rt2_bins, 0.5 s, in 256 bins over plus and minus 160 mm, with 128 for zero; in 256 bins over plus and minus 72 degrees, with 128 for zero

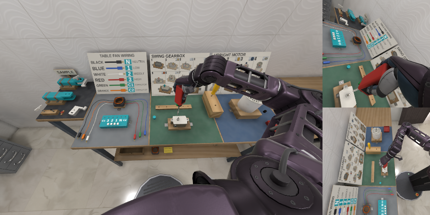R 440 -213 1088, 0 1 -100, 94 33 0, 36, tips 11 13 104, 16 61 105, 3 62 105, -10 63 102, -23 57 92. Base. Head -17 52. Camera 122 -26 1451, 59 -18 -79, -29 -96 0

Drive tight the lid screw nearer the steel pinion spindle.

0 133 144 120 128 128 127 189 128 128 128 128 128 128 128 128 128 128 128 128 128 128 128 128 128 128 128 128
